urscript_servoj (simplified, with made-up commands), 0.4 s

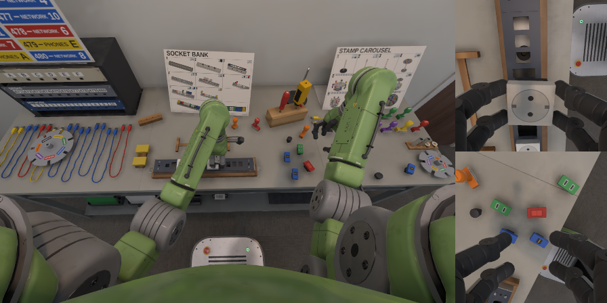R joints 23 -16 88 44 115 154 -112, 463 -361 221, 0 0 -100, -92 -40 0, 38, tips 18 -27 146, 18 27 146, -18 27 147, -18 -27 146. L joints -25 -20 74 54 53 -138 74, 446 25 138, 0 -1 -100, -100 6 0, 43, tips 19 29 146, 18 -30 146, -18 -30 146, -18 29 146. Torso joints 750. Base. Camera 99 -3 800, 49 -1 -87, -2 -100 0
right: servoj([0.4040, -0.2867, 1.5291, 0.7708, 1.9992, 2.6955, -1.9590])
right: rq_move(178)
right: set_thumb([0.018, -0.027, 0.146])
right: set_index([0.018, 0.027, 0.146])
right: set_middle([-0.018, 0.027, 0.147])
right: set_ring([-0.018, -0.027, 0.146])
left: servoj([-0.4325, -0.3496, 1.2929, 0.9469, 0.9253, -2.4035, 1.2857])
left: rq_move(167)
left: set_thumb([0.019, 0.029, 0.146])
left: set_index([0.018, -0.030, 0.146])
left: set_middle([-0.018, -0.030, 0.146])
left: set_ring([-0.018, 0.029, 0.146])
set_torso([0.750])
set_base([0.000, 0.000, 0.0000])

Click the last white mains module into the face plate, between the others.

right: servoj([0.4036, -0.2894, 1.5570, 0.7455, 1.9985, 2.6952, -1.9588])
right: rq_move(177)
right: set_middle([-0.018, 0.028, 0.147])
left: servoj([-0.1900, -0.4111, 1.2221, 1.0489, 0.8891, -2.3624, 1.0661])
left: rq_move(198)
left: set_thumb([0.019, 0.018, 0.143])
left: set_index([0.018, -0.013, 0.142])
left: set_middle([-0.018, -0.012, 0.141])
left: set_ring([-0.018, 0.011, 0.141])
set_torso([0.746])
set_base([0.000, 0.000, -0.0001])
